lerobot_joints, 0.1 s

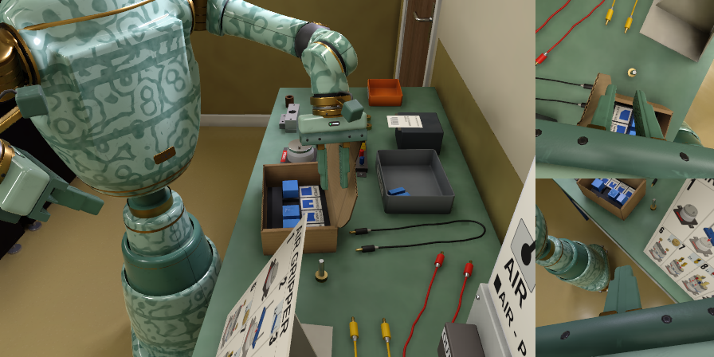R joints 67 60 -36 96 -110 122 -94, 452 -287 333, 0 62 -79, 100 1 0, 0. L joints 77 23 -66 83 -143 101 -23, 576 77 208, 25 -25 -94, -71 -70 0, 24. Torso joints 391. Base. Camera 906 -416 642, -58 57 -58, 74 67 -7
{"right_j1.pos": 66.6, "right_j2.pos": 59.7, "right_j3.pos": -36.3, "right_j4.pos": 96.2, "right_j5.pos": -110.3, "right_j6.pos": 122.0, "right_j7.pos": -94.2, "right_grip.pos": 0, "left_j1.pos": 76.9, "left_j2.pos": 23.4, "left_j3.pos": -65.9, "left_j4.pos": 83.0, "left_j5.pos": -142.7, "left_j6.pos": 100.6, "left_j7.pos": -22.7, "left_grip.pos": 22, "t1.pos": 391.3, "forward.pos": 0.0, "left.pos": 0.0, "turn_left.pos": 0.0}

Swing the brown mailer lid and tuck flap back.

{"right_j1.pos": 66.5, "right_j2.pos": 59.7, "right_j3.pos": -36.3, "right_j4.pos": 96.1, "right_j5.pos": -110.3, "right_j6.pos": 122.0, "right_j7.pos": -94.3, "right_grip.pos": 0, "left_j1.pos": 75.1, "left_j2.pos": 28.8, "left_j3.pos": -64.9, "left_j4.pos": 83.1, "left_j5.pos": -141.8, "left_j6.pos": 98.6, "left_j7.pos": -23.6, "left_grip.pos": 16, "t1.pos": 391.3, "forward.pos": 0.1, "left.pos": -0.2, "turn_left.pos": 0.0}
